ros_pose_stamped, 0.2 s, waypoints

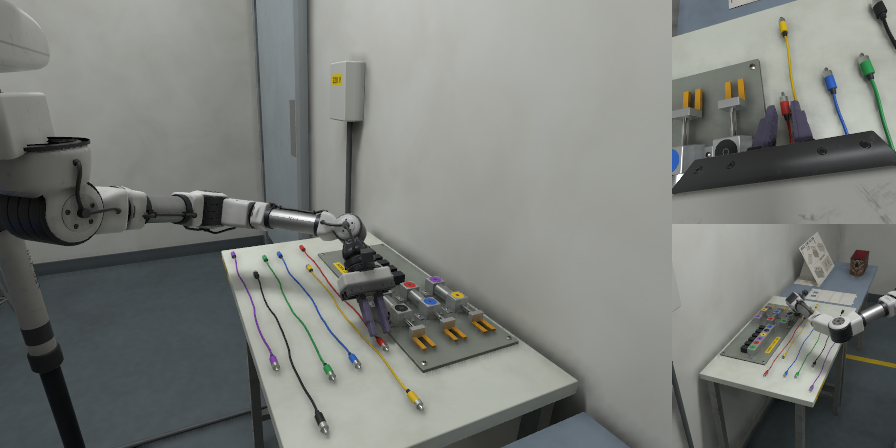R 769 -130 882, -1 -70 -72, -100 0 1, 20. Base. Camera 431 -699 1335, 37 87 -33, 92 -38 1
pose: {position: {x: 0.7690, y: -0.1297, z: 0.8822}, orientation: {x: 0.657, y: -0.654, z: 0.261, w: 0.270}}
gripper: {position: 0.0199}
base: {forward: 0.0000, left: 0.0000, turn_left: 0.000}

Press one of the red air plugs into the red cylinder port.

pose: {position: {x: 0.7688, y: -0.1383, z: 0.8722}, orientation: {x: 0.656, y: -0.654, z: 0.262, w: 0.269}}
base: {forward: 0.0000, left: 0.0002, turn_left: 0.000}
